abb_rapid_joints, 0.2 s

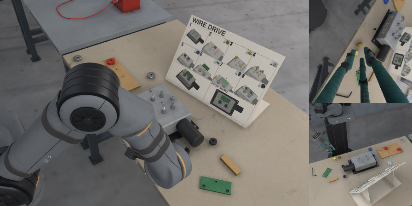R joints 76 -47 35 119 45 48 -83, 465 -167 110, 28 48 -83, 7 85 52, 32. Torso joints 805. Base. Camera 161 -584 877, 39 60 -70, 84 -54 2
MoveAbsJ [76.0,-46.9,34.6,119.4,44.8,48.4,-82.7], vmax, fine, tool0;
g_MoveTo 32.4;
Set_torso [805.0];
Set_base [0.0,0.0,0.0];

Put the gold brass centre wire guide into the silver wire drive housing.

MoveAbsJ [76.1,-44.7,38.4,118.8,47.2,50.6,-80.2], vmax, fine, tool0;
Set_base [0.0,-0.2,0.0];
